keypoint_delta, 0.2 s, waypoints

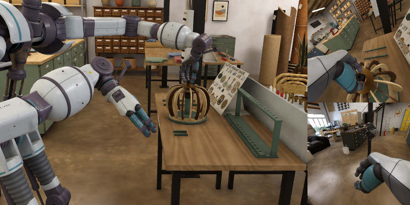R -12 373 951, 57 81 13, 23 0 -97, 15, tips 21 40 154, 33 75 155, 9 75 155. L 212 382 1746, -1 100 0, 53 0 -85, 31, tips 21 -32 153, 34 -84 155, 9 -84 154. Base. Camera 1437, 1 29 96, 100 -2 0

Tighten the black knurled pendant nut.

R501500499498501507501501498t500500500i500500500 L500501499503501497499500505t500500500i501500500m500500500 B500500500
